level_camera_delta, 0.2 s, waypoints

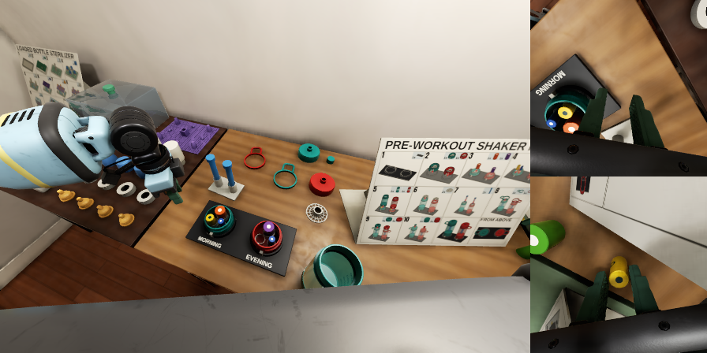R 742 470 236, 1 100 0, -44 0 90, 27. L -242 408 271, 0 100 0, -35 0 94, 29. Base. Camera 518, 0 77 63, 100 0 0

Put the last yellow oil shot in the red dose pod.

R500489500500499501485 L500500500500499500500 B501500500
